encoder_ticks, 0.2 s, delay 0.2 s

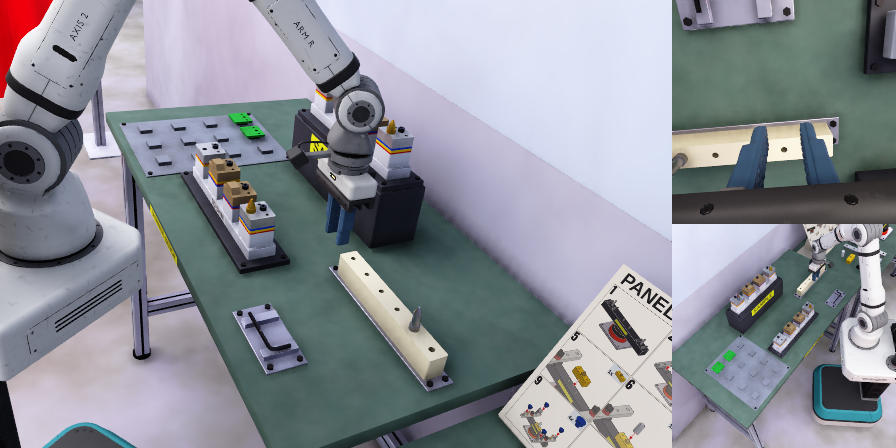R joints 56 22 116 0 42 -23, 315 -381 145, 0 1 -100, 55 84 1, 27. Torso joints 556. Base. Camera -458 -724 691, 77 35 -53, 48 -87 13
2689,2298,3372,2052,2526,1781,27,556,0,0,2048

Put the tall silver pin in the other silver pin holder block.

2776,2423,3185,2047,2583,1698,27,556,0,0,2048
